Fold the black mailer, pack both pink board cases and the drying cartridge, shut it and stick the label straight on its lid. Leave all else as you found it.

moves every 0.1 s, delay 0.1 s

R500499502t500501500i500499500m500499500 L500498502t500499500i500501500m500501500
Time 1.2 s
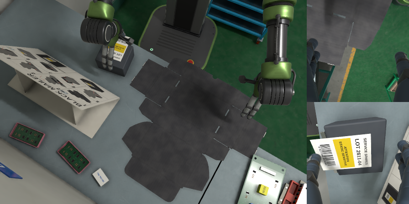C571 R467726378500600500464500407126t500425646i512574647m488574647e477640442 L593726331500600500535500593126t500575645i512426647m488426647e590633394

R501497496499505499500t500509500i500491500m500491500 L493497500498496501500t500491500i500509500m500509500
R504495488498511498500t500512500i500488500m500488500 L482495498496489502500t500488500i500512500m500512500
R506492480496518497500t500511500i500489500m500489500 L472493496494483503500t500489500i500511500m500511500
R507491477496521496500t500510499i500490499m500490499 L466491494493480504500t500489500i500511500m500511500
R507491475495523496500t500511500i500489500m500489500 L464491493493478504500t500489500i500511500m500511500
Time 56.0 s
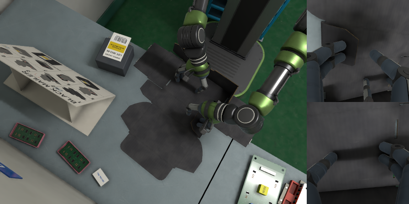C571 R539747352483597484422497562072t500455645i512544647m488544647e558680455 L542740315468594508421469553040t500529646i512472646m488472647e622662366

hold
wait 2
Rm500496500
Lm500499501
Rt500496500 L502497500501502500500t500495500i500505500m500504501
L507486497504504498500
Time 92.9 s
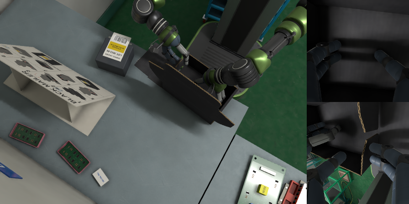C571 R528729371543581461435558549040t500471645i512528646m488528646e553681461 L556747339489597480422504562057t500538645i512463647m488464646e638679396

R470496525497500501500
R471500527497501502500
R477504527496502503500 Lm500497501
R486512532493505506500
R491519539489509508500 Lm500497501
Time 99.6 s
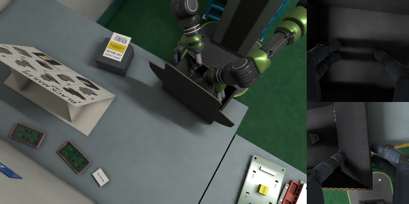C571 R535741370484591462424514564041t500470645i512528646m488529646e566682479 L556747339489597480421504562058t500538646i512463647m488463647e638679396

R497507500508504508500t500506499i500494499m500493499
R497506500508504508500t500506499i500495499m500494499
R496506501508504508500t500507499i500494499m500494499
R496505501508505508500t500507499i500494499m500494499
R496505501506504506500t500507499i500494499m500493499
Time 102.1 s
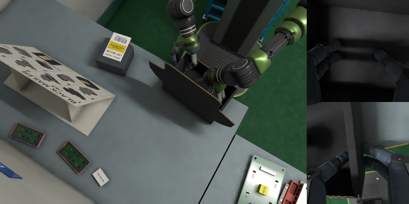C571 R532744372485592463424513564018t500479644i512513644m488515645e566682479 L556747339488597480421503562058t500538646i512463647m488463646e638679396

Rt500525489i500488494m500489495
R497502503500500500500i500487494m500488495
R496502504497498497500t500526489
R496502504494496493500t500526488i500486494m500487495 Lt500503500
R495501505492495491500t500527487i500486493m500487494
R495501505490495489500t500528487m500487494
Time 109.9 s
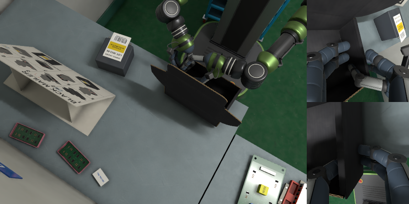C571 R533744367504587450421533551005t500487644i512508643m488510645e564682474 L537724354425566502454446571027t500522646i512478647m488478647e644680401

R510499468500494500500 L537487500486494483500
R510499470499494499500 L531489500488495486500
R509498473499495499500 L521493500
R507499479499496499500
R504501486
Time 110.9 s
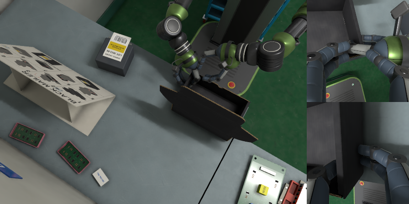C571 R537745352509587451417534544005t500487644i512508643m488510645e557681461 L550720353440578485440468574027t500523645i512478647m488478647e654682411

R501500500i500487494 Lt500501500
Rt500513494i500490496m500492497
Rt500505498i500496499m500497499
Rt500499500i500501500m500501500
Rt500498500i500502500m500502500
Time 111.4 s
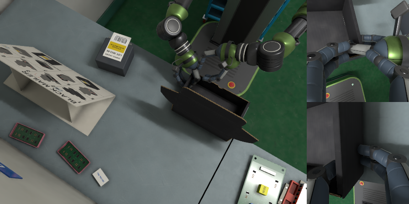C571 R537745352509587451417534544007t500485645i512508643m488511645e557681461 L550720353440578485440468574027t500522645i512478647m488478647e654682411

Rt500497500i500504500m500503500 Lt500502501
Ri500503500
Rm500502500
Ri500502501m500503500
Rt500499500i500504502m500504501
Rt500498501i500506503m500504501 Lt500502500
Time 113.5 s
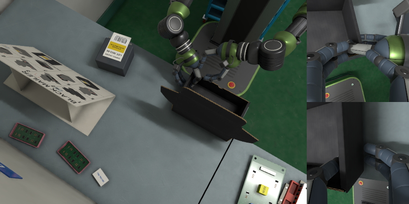C571 R537741352505588452416530545021t500480645i512519647m488519646e558682463 L551719354440578484440468573030t500521644i512474647m488474647e655682412

R505449501507506512500 L512500520498496500500t500544498
R503463508506503508500 L514497519498496500500t500513499m500490499
R503470521505499502500 L515496518499496500500t500494501
R504472531505495498500 L514496519499496500500t500488503
R504479529504495497500 L514496519499496501500
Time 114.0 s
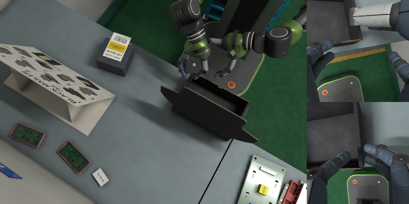C571 R538722354491591460415514552022t500480645i512519647m488519646e560682465 L556718362441578480436469570091t500559644i512451647m488451647e664681420

L515497519499496501500t500496501
L515497519499496501500
L514497517499497501500
L510498512499498501500
L506499507
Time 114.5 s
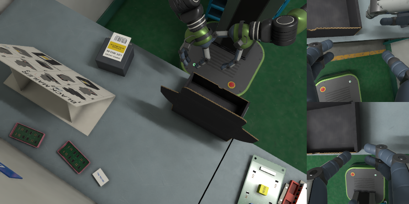C571 R539717361495593463414515548022t500480645i512519647m488519646e561682468 L562717369441577475432470567083t500551646i512451647m488450647e672680427

hold
hold
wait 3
L501499502
hold
hold
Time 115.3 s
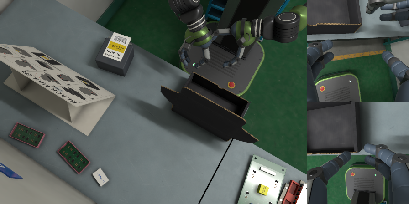C571 R539717361495593463414515548022t500480645i512519647m488519646e561682468 L563717371441577474432470567083t500551646i512451647m488450647e675679428

hold
R501499501
R501494501e500494500 L501494501e500494500
R501486501e500486500 L501486501e500486500
R500477501e500478500 L501477501e500478500
R500472501e500474500 L500473501e500474500
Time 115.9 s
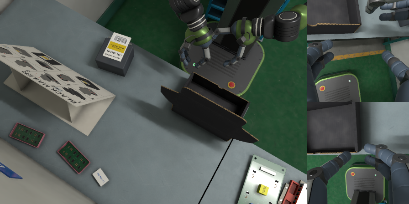C571 R539716361495593463414515548022t500480645i512519647m488519646e561680468 L563715371441577474432470567083t500551646i512451647m488450647e675677429

R500473501e500472500 L500473501e500473499
R501479501e500478500 L500480501e500478499
hold
hold
hold
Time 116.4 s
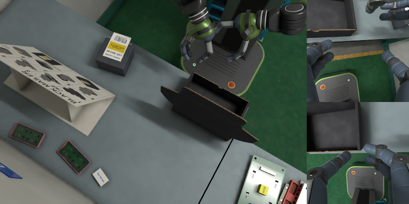C571 R539706361495593463414515548022t500480645i512519647m488519646e561671468 L563706371441577474432470567083t500551646i512451647m488450647e675668428

R500499501
hold
hold
L501499501 B502499499
B507496496
B515491492
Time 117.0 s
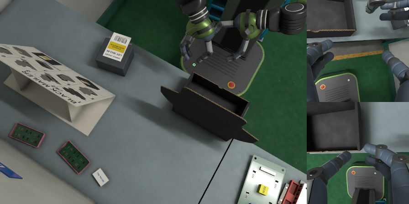C571 R538706361495593463414515548022t500480645i512519647m488519646e561671468 L563706371441576475432470567083t500551646i512451647m488450647e675668428

B523486487
B531481483
B538477479
B544473475
B549469472
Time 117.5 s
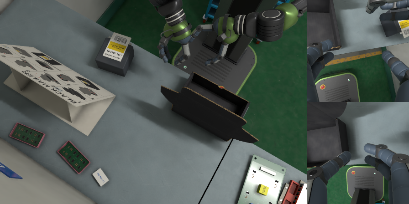C571 R512706357492593463417515555022t500480645i512519647m488519646e542671463 L538706366439576479437470572083t500551646i512451647m488450647e653668415

B553467470
B556465468
B557464467
B558463467
B558463467
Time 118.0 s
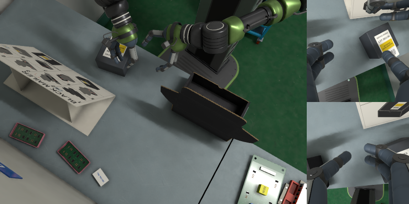C571 R473706356488593464424515563022t500480645i512519647m488519646e517671458 L499706361437577486445470578083t500551646i512451647m488450647e623668400

B557464468
B553466470
B549469472
B545473474
B539477478
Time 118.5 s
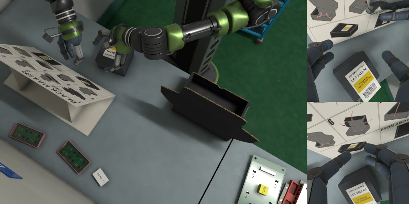C571 R430706359484593466432515571022t500480645i512519647m488519646e486671456 L457706362436577493454470584083t500551646i512451647m488450647e584668386

B532480482
B524485486
B517490490
B509495495
hold
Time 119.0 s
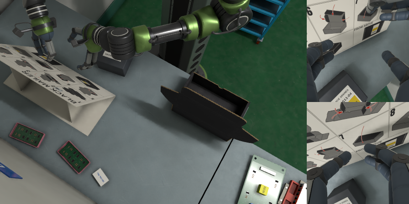C571 R410706363483593467436515575022t500480645i512519647m488519646e469671456 L436706364436577496459470586083t500551646i512451647m488450647e563668380

hold
hold
hold
hold
hold
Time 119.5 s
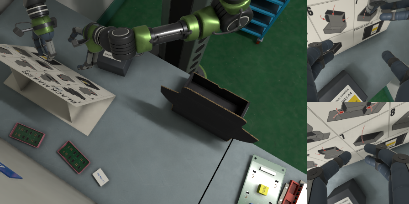C571 R411706363482593467436515575022t500480645i512519647m488519646e468671456 L437706364436576496459470586083t500551646i512451647m488450647e562668379

hold
hold
hold
hold
hold
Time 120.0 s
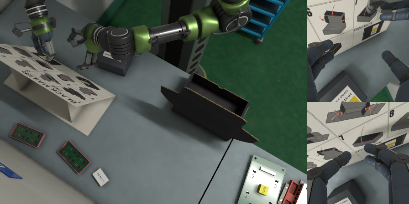C571 R410706363482593467436515575022t500480645i512519647m488519646e468671456 L437706364436576496459470586083t500551646i512451647m488450647e561668379

hold
L514496483499499497500t500505500i500494500m500494500
L528492465497499494500t500514500i500486500m500486500
L539489451496498492500t500521500i500479500m500478500
L543488446496498491500t500518500i500482500m500482500
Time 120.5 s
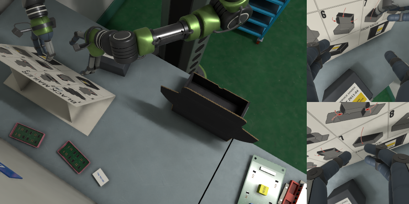C571 R410706363482593467436515575022t500480645i512519647m488519646e468671456 L442705357438579495458472586101t500560646i512442647m488441647e562668381

L544488444496498491500t500511499i500488499m500489499
L544487444496498491500m500496500
L544487444495498490500
L543488445495497490500t500501500
L538492448496496491500
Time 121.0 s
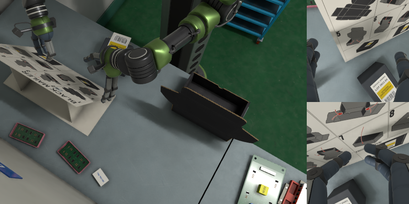C571 R410706363482593467436515575022t500480645i512519647m488519646e468671456 L459700335448585489453482586126t500575645i512426647m488426647e555668388

L533497451496495491500
L528505449496493491500
L525512446496491491500
L520516447496490492500
L515517452496491492500
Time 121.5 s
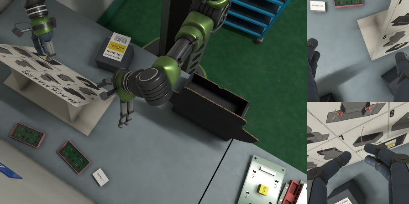C571 R410706363482593467436515575022t500480645i512519647m488519646e468671456 L472701313460590481444493583126t500575645i512426647m488426647e546670384

L506516461497492494500
L497516469498494495500
L484518475499495496500
L472522478499495497500
L460526479500495497500
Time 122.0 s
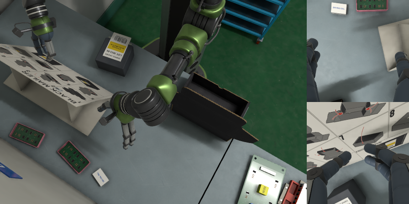C571 R410706363482593467436515575022t500480645i512519647m488519646e468671456 L472709298469592475436499577126t500575645i512426647m488426647e541671375

L453530479500495498500
L449531478500495498500
L448532478500495498500
L448532478500495498500
L448532478500495498500
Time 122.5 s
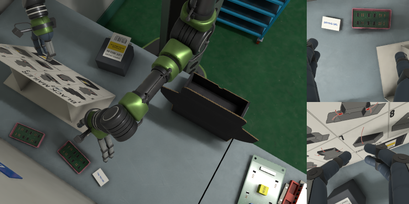C571 R410706363482593467436515575022t500480645i512519647m488519646e468671456 L450723288475593473430502572126t500575645i512426647m488426647e529670359

L448532478501495498500
L450530479501495499500
L464521485
L481511492500498500500
hold
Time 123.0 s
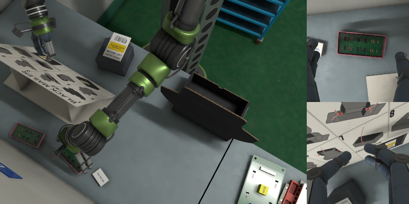C571 R410706363482593467436515575022t500480645i512519647m488519646e468671456 L434733280479594473426503568126t500575645i512426647m488426647e517665347

hold
hold
hold
L497512502
L495523502
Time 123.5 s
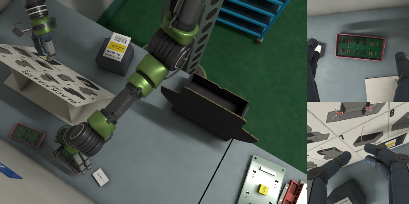C571 R410706363482593467436515575022t500480645i512519647m488519646e468671456 L433734280479594473426503567126t500575645i512426647m488426647e515664346

L495530502
L497528502500501500500
L499525501
L500521501
L501514501
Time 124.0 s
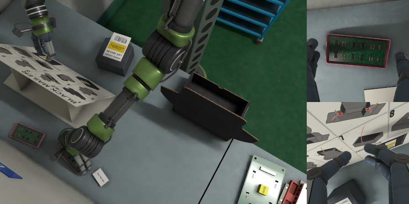C571 R410706363482593467436515575022t500480645i512519647m488519646e468671456 L431745280479594473427503568126t500575645i512426647m488426647e512662343

hold
hold
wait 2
Lt500491500i500509500m500509500
Lt500495501i500502500m500502500
Lt500495502i500504501m500504501
